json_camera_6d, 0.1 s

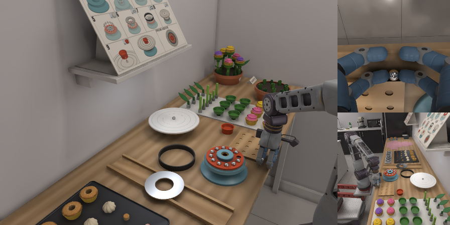R 370 192 1010, 2 88 47, -54 40 -74, 14, tips 19 -15 130, 18 15 130, -18 14 131, -18 -15 131. Camera 652, -2 -88 -47
{"arm": {"position": [0.370, 0.192, 1.010], "rotation": [0.839, 0.242, -0.487, -0.543, 0.403, -0.736], "gripper": 0.014, "thumb": [0.019, -0.015, 0.130], "index": [0.018, 0.015, 0.130], "middle": [-0.018, 0.014, 0.131], "ring": [-0.018, -0.015, 0.131]}}

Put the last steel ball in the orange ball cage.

{"arm": {"position": [0.369, 0.192, 1.010], "rotation": [0.840, 0.242, -0.486, -0.543, 0.404, -0.736], "gripper": 0.007, "thumb": [0.018, -0.013, 0.131], "index": [0.018, 0.011, 0.130], "middle": [-0.018, 0.014, 0.131], "ring": [-0.018, -0.016, 0.131]}}
